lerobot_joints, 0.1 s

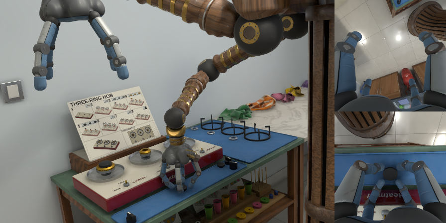R joints 16 67 -113 106 61 -76 75, 461 84 29, -1 0 -100, 91 41 -1, 54, tips 0 -36 179, 37 0 179, 0 37 179, -37 0 179. L joints -6 113 72 116 -118 -96 -25, 359 626 580, 0 0 -100, 0 -100 0, 195, tips 0 110 179, 110 0 179, 0 -110 179, -110 0 179. Torso joints 444. Base. Camera -171 1145 661, 51 -82 -25, -86 -51 -10
{"right_j1.pos": 15.7, "right_j2.pos": 67.2, "right_j3.pos": -113.1, "right_j4.pos": 105.9, "right_j5.pos": 60.9, "right_j6.pos": -76.0, "right_j7.pos": 74.5, "right_grip.pos": 28, "right_thumb_x.pos": 0.0, "right_thumb_y.pos": -36.5, "right_thumb_z.pos": 179.2, "right_index_x.pos": 37.3, "right_index_y.pos": 0.1, "right_index_z.pos": 178.9, "right_middle_x.pos": -0.1, "right_middle_y.pos": 37.3, "right_middle_z.pos": 178.8, "right_ring_x.pos": -37.3, "right_ring_y.pos": -0.4, "right_ring_z.pos": 179.1, "left_j1.pos": -5.9, "left_j2.pos": 112.5, "left_j3.pos": 71.6, "left_j4.pos": 115.6, "left_j5.pos": -118.0, "left_j6.pos": -95.7, "left_j7.pos": -24.9, "left_grip.pos": 100, "left_thumb_x.pos": 0.0, "left_thumb_y.pos": 109.7, "left_thumb_z.pos": 178.9, "left_index_x.pos": 109.8, "left_index_y.pos": 0.0, "left_index_z.pos": 178.8, "left_middle_x.pos": 0.0, "left_middle_y.pos": -109.8, "left_middle_z.pos": 178.8, "left_ring_x.pos": -109.8, "left_ring_y.pos": 0.0, "left_ring_z.pos": 178.8, "t1.pos": 444.1, "forward.pos": 0.0, "left.pos": 0.0, "turn_left.pos": 0.0}

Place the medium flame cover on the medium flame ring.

{"right_j1.pos": 15.4, "right_j2.pos": 66.8, "right_j3.pos": -113.5, "right_j4.pos": 105.6, "right_j5.pos": 60.1, "right_j6.pos": -76.0, "right_j7.pos": 74.8, "right_grip.pos": 21, "right_thumb_x.pos": 0.0, "right_thumb_y.pos": -30.5, "right_thumb_z.pos": 179.2, "right_index_x.pos": 31.3, "right_index_y.pos": 0.1, "right_index_z.pos": 178.9, "right_middle_x.pos": -0.2, "right_middle_y.pos": 31.3, "right_middle_z.pos": 178.8, "right_ring_x.pos": -31.3, "right_ring_y.pos": -0.4, "right_ring_z.pos": 179.1, "left_j1.pos": -5.9, "left_j2.pos": 112.5, "left_j3.pos": 71.6, "left_j4.pos": 115.6, "left_j5.pos": -118.0, "left_j6.pos": -95.7, "left_j7.pos": -24.9, "left_grip.pos": 100, "left_thumb_x.pos": 0.0, "left_thumb_y.pos": 109.7, "left_thumb_z.pos": 178.9, "left_index_x.pos": 109.8, "left_index_y.pos": 0.0, "left_index_z.pos": 178.8, "left_middle_x.pos": 0.0, "left_middle_y.pos": -109.8, "left_middle_z.pos": 178.8, "left_ring_x.pos": -109.8, "left_ring_y.pos": 0.0, "left_ring_z.pos": 178.8, "t1.pos": 444.2, "forward.pos": 0.0, "left.pos": 0.1, "turn_left.pos": 0.0}
